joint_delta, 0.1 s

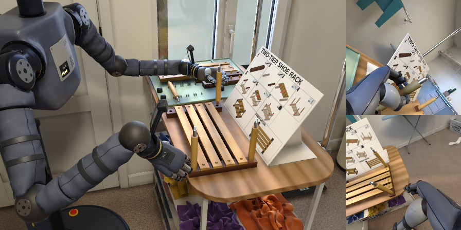R joints 18 34 -2 115 63 -93 59, 481 -202 164, -19 73 -65, 89 -15 -43, 96, tips 15 -12 123, 21 106 124, 4 106 125, -13 107 122, -28 104 102. L joints 16 33 2 68 124 -50 -4, 618 326 138, 28 -96 1, -96 -28 -2, 16, tips 14 -29 124, 24 -60 125, 5 -60 125, -10 -43 56, -22 -42 51. Torso joints 768. Base. Camera 587 -968 806, -10 83 -55, 99 12 -1

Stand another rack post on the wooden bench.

Rt500500500 L498498497498501502511485t502480494i499508498m500512494r500500499l501501501 B500500500
